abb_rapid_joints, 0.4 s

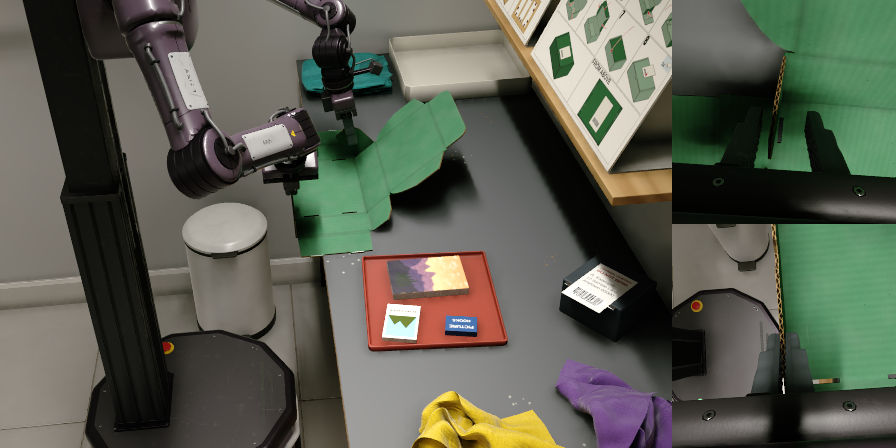R joints 18 40 -66 104 -44 -28 24, 286 -10 853, 0 50 -87, 100 1 0, 3. L joints 28 40 -55 94 -66 -49 117, 431 175 867, 17 0 -99, 2 -100 0, 36. Torso joints 891. Base. Camera 276 -1600 1870, 5 82 -57, 100 -9 -4
T_ROB_R: MoveAbsJ [17.8,39.8,-66.2,103.6,-44.1,-28.4,23.8], vmax, fine, tool0;
T_ROB_R: g_MoveTo 2.6;
T_ROB_L: MoveAbsJ [28.2,39.7,-55.4,93.6,-65.7,-48.7,116.5], vmax, fine, tool0;
T_ROB_L: g_MoveTo 36.0;
Set_torso [890.8];
Set_base [0.0,0.0,0.0];

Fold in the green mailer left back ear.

T_ROB_R: MoveAbsJ [17.8,39.7,-66.2,103.2,-44.2,-28.0,23.7], vmax, fine, tool0;
T_ROB_R: g_MoveTo 0.3;
T_ROB_L: MoveAbsJ [28.3,39.5,-55.4,93.3,-65.8,-48.6,116.5], vmax, fine, tool0;
T_ROB_L: g_MoveTo 0.0;
Set_base [0.0,0.1,0.0];
